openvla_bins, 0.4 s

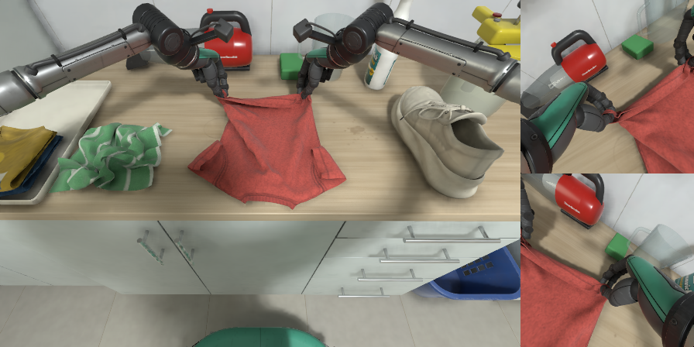R 110 -197 613, -20 62 76, -11 -79 61, 0, tips 17 43 122, 24 57 125, 6 55 124, -10 43 56, -22 42 51. L -97 -196 609, 21 61 76, -11 79 -60, 0, tips 16 -42 123, 24 -53 125, 5 -51 123, -10 -43 56, -22 -42 51. Base. Head 0 46. Camera 1292, 0 -60 -80

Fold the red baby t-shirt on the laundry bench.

129 126 139 101 132 127 0 128 128 128 128 128 128 128 128 128 128 128 128 128 128 128 127 128 138 100 125 130 0 128 128 128 128 128 128 128 128 128 128 128 128 128 128 128 128 128 128 128 128
